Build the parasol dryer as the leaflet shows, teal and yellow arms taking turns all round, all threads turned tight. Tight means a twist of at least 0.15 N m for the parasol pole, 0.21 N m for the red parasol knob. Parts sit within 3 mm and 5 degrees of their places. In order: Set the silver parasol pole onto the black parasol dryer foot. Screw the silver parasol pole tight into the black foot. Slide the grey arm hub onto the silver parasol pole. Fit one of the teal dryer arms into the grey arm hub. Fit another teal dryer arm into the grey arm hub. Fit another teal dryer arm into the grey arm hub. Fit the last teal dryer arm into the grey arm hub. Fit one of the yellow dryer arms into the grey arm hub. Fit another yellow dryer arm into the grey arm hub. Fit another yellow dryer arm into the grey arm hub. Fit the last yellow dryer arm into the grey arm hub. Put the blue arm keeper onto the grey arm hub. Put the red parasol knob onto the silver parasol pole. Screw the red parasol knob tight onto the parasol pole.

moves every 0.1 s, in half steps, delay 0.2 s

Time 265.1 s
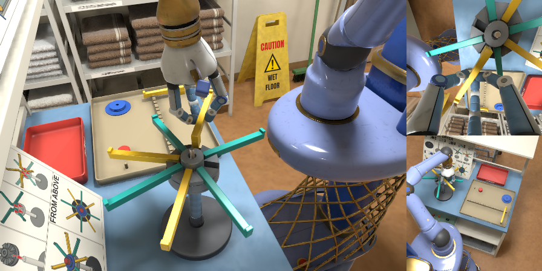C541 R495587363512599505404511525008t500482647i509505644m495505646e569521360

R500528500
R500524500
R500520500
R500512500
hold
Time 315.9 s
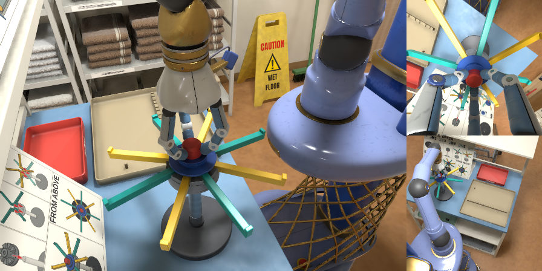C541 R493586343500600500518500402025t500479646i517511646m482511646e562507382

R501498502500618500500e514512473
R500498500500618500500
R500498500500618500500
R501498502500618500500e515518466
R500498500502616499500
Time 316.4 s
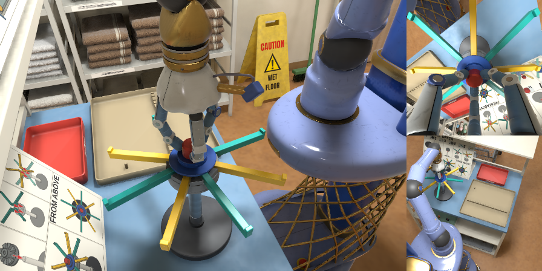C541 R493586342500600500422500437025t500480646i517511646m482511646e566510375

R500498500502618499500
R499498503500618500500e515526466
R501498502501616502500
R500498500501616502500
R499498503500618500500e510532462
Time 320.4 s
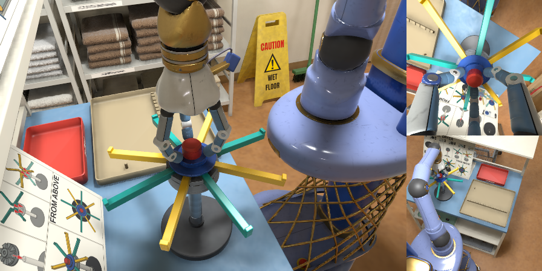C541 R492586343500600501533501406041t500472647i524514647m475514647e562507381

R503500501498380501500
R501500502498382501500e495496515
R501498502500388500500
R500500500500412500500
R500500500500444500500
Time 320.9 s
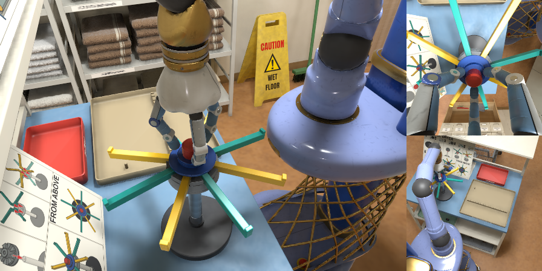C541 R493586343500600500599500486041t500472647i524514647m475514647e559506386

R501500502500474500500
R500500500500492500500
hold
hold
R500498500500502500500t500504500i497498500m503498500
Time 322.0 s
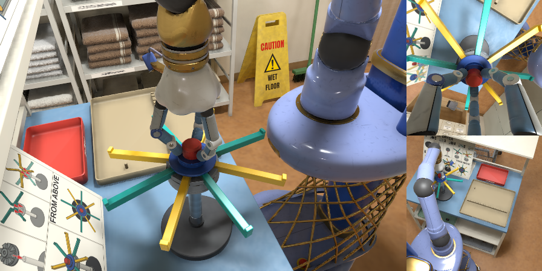C541 R493586343500600501598500519030t500477647i520511647m480512647e558505387

R500500500500538500500t500514494i485492492m515491492
R500500500500570500500i486493493
R500500500500600500500m513491493e510504485
R501500502500614500500i485493493m513490493
R500498500502616499500t500514494i483492492m515489491
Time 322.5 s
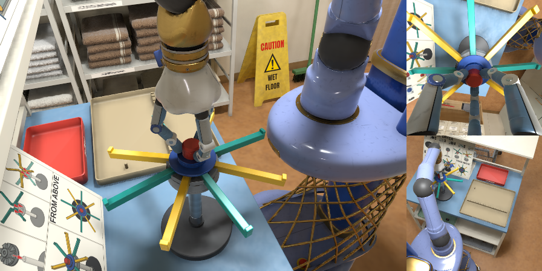C541 R493586343500600500599500489026t500479647i518510646m482511647e559506386

R500498500502618499500t500515493i482491490m517488490e510506482
R500500500500618500500t500516493i481491490m518487490
R501498502500618500500
R501498502500616500500e514508477
R500498500502618499500
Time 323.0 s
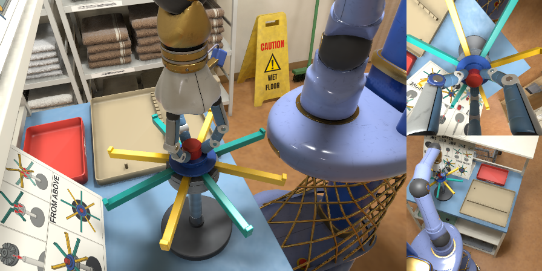C541 R493586343500600500538500408026t500479647i518510646m482511646e561507382

R500498500500618500500
R500500500500618500500
R501500502500616500500e516512472
R500498500500616500500
R500498500500618500500
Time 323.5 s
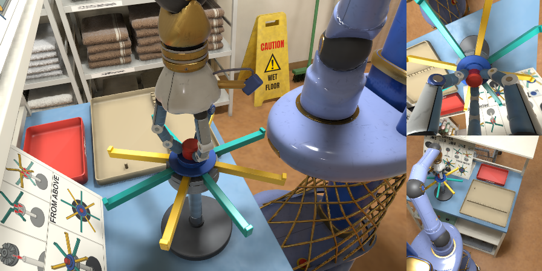C541 R493586343500600499437500422025t500480647i518510646m482511647e565509377

R501500502500618500500e516520467
R501498502502618499500
R500498500500618500500
R499500503500618500500e514526461
R499500503500618500500m517486489
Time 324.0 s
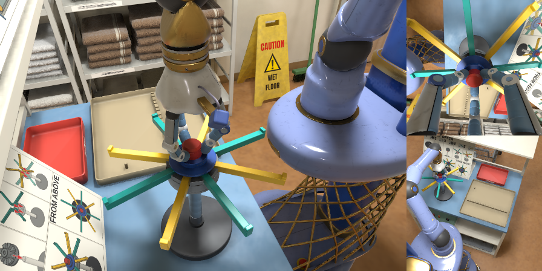C541 R493586342500600500402500518025t500480647i518510646m482511647e569514368

R498500501500616500500
R499498503500618500500e510536462
R499500503502618499500
R500500500502618499500
R499498503500614500500e505538465
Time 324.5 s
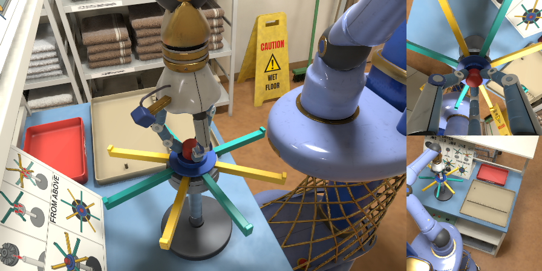C541 R493586343500600499469501595025t500479647i518510646m482510646e573521359

R499498503500590500500
R499500503500566500500
R499500503500536500500t500513494i484493492m515488491
Rt500512495i486494494m513489493
Rt500514494i484493492m515489491
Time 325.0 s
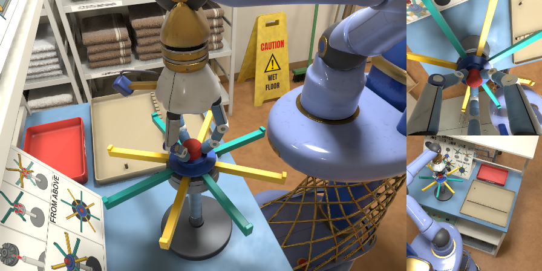C541 R493586343500600499554501584025t500479647i517510646m482510646e574530351

Rt500512495i487494494m513490493
Rt500509496i490496495m510493495
R500498500502498499500t500503499i497498499m504497499
R500498500502494499500t500499500i501500500m499500500
R500500500500482500500t500499500i501501500m499500500
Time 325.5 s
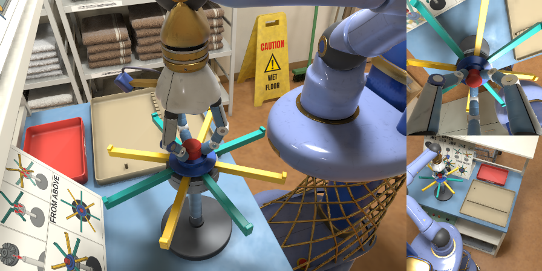C541 R493586343500600500558500581026t500479647i517510646m481510647e574530351

R500500500500466500500t500499500i501501500m499501500
R501500502500432500500t500498500i502501500m499501500
R501500502500400500500t500495499i505502499m496503499e497470527
R501498502499384498500t500495499i505502500
R500498500499380498500
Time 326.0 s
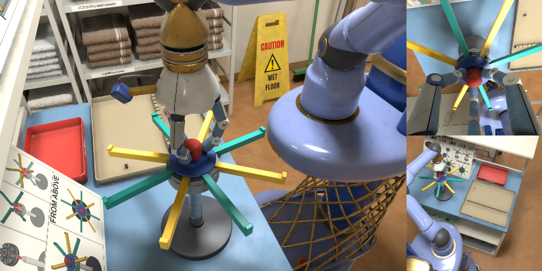C541 R493586343500600500524500597032t500475647i520512647m479511647e573527353

R498498501500380500500t500499500m499501500e493466535
R500498500500382500500
R502500499500380500500
R500500500499380498500e486472536
R500498500499382498500
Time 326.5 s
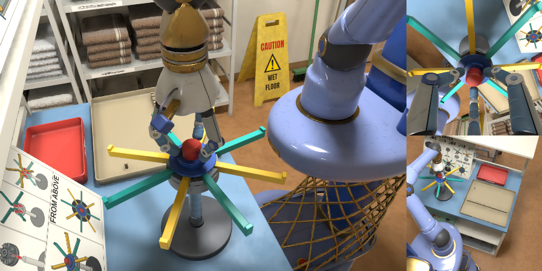C541 R493586343500600501425500566041t500471646i524514646m475514646e571518362

R499498498499382498500
R500498500500382500500e486480532
R500498500500380500500
R500500500499380498500
R500500500499382498500e486488527
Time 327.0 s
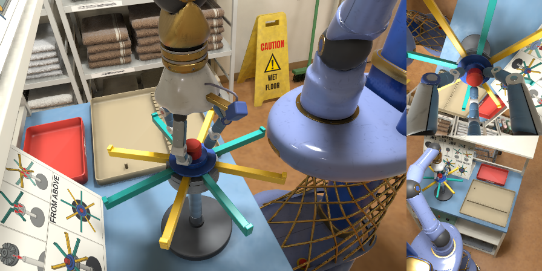C541 R493586343500600501407500463041t500471646i524514646m475514646e567511372

R500498500499380498500
R502498499499378498500
R498500501499380498500e489490521
R500500500500382500500
R502500499500380500500
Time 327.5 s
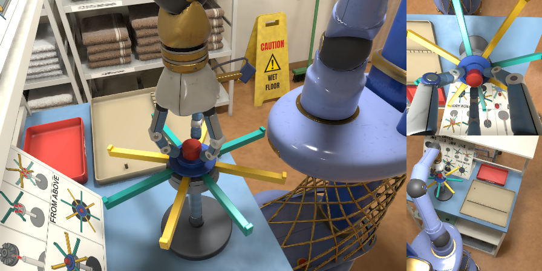C541 R493586343500600501490501400041t500471646i524514646m475514646e563508379

R500498500499382498500
R500498500499382498500e490496515
R500500500499380498500
R501500502500380500500
R501498502500386500500
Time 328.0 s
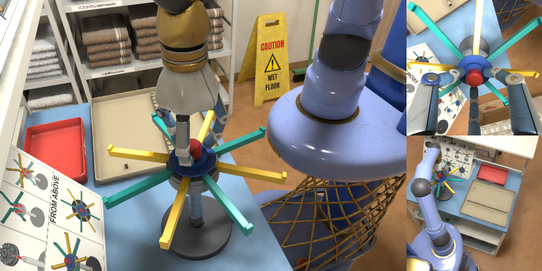C541 R493586343500600501584500445041t500471646i524514646m475514646e560506384

R500500500499412498500
R500500500499444498500e498500501
R500500500500472500500
hold
hold
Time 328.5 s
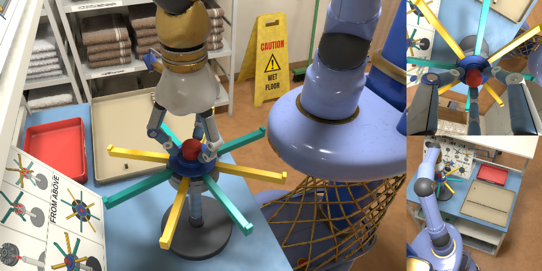C541 R493586343501600501598499521041t500471646i524514646m475514646e558506387

hold
R500500500498502501500t500505500i496498500m504498500
R500500500498504501500
R500500500500504500500t500505500i496498500m504498500
R500498500500504500500t500505500i496497500m504498500
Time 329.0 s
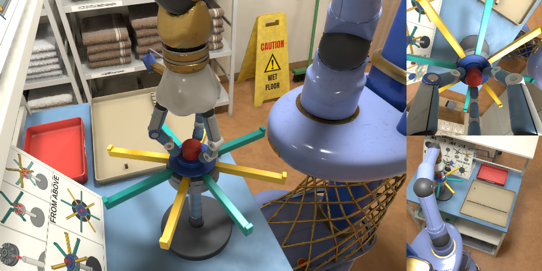C541 R493586343500600501598500522036t500474646i522513647m477513646e558505387

R500498500500506500500t500505500i496497500m504498500
R501500502500508500500t500499500i498499500m504498500
R500500500500520500500t500505498i494497498m505497498
R500500500500538500500t500515494i483490491m516491492
R500500500502568499500t500524488i473485482m525485483
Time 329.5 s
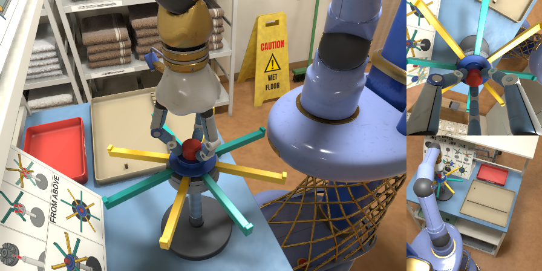C541 R493586343500600501599500515029t500477647i519511647m481511647e558505387

R500500500501594497500t500525486i470483479m528483480
R500498500500608500500e510506485
R501498502500610500500t500524487m527483481
R500498500500612500500
R500498500499612498500
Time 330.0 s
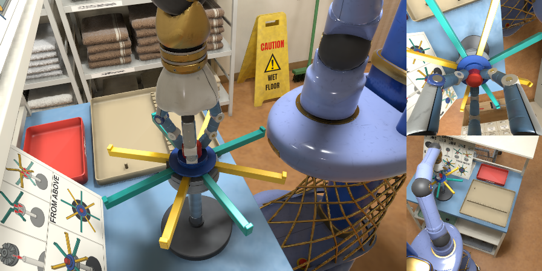C541 R493586343501600500583500444025t500480646i518510646m483511646e559506384

R500498500500610500500e512504481
R500498500502610499500
R500498500502612499500
R498498501500612500500
R499498503500612500500e516508479
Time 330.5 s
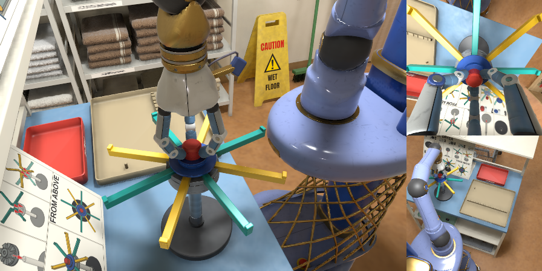C541 R493586343501600499496500400025t500480646i518510646m483511646e562507380

R499498503500610500500
R500498500500612500500
R498498501500610500500e517512474
R499498503500610500500
R499498503500610500500m526482481
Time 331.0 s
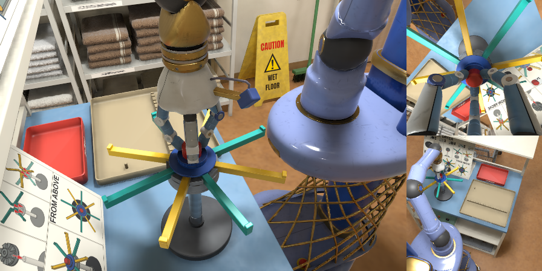C541 R493587343500600498413499451025t500480646i518510646m483511646e566509375

R499498503500612500500e518520468
R498498501500606500500
R498498501500586500500
R499498503500562500500
R499498503500548500500e508514482
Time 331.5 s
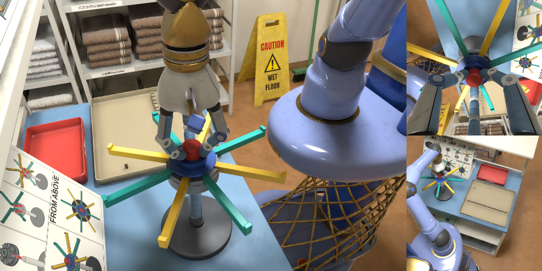C541 R493587343499600499411500545025t500480646i518510646m483510646e570514367

R499498503500546500500i470485480m525481482
R498498501500546500500
R499498503500546500500
R499498503500546500500
R499498503500544500500
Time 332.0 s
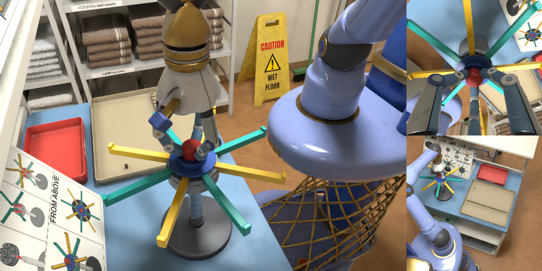C541 R493587343499600499439501579025t500479646i518509646m483511645e572518363

R498498501502536499500
R498498501502524499500i468487479m524480482
R498498501500518500500
R499498503501516502500e504510491
R498498504501516502500i468488480m523479482
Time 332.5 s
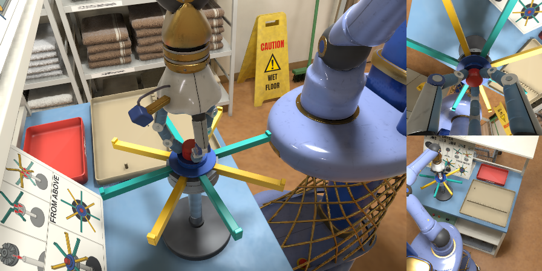C541 R493587343499600499466500594025t500479646i519509646m484511645e573520360

R500500500500494500500
hold
hold
hold
hold
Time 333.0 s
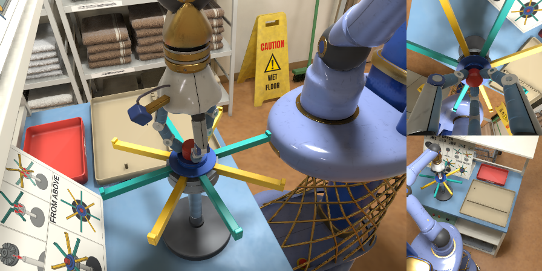C541 R493587343499600499467500594025t500479646i518509646m483511645e573521359

Rt500514494i481492491m514488492
Rt500501500i498499500m502499500
Rt500499500i501500500m499500500
Rt500499500i501501500m499500500
Rt500499499i501501499m498500499
Rt500498499i501502499m498501499
Rt500492500i507505500m492504500
Rt500486500i511508500m488506501
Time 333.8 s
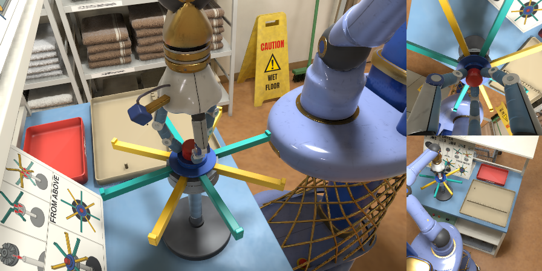C541 R493587343499600499468500595030t500477647i521510647m481512646e573521359

Ri510507500m488506501
hold
Rt500498500i503502500
hold
R500494500
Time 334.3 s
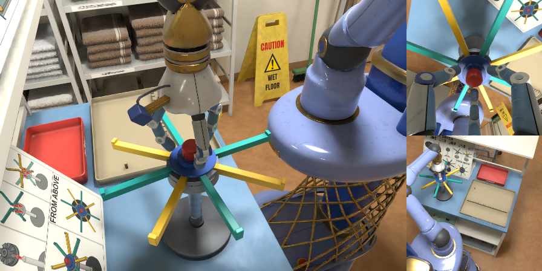C541 R493587343499600499468500595057t500463646i532518646m469518646e573521359

R500482500
R501464502
R506440506
R519424517499500498500
R545422536
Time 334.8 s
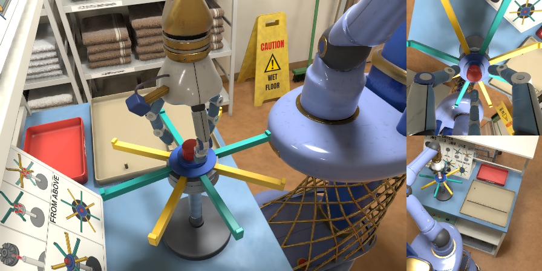C541 R493581343499600499468500595060t500462646i533519646m468519646e573520360

R567438553
R582460563502500499500e577464554
R579478562503500498500e578478545
R568486552
R550490540
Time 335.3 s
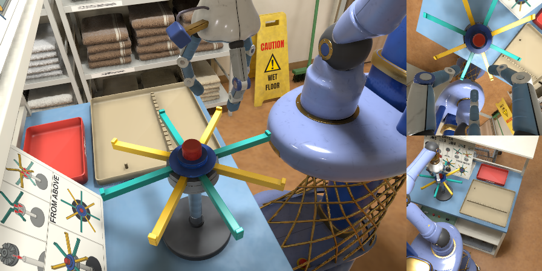C541 R508566355499600498468501595060t500462646i533519646m467519646e585510373

R532494527
R521496516
R512498509
hold
hold
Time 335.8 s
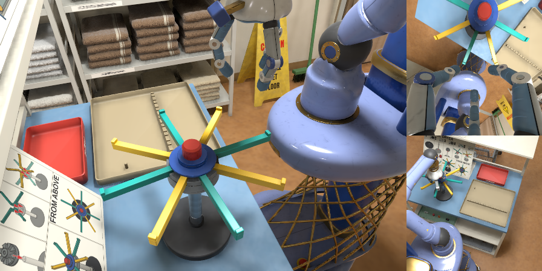C541 R518564362500600499468501595060t500462646i533519646m467519646e598509378

hold
hold
hold
hold
hold
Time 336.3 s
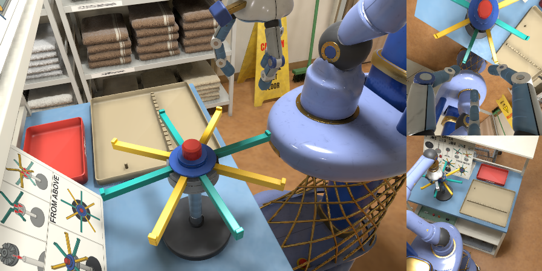C541 R518564363500600500468500595060t500462646i533519646m467519646e598509378

hold
hold
hold
hold
hold
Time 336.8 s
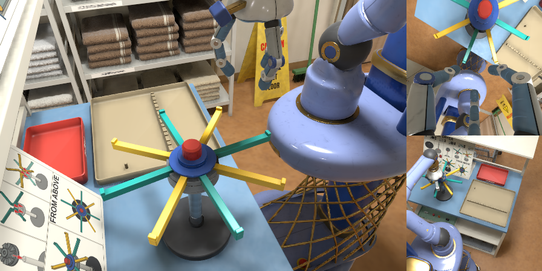C541 R518564363500600500468500595060t500462646i533519646m467519646e598509378

done
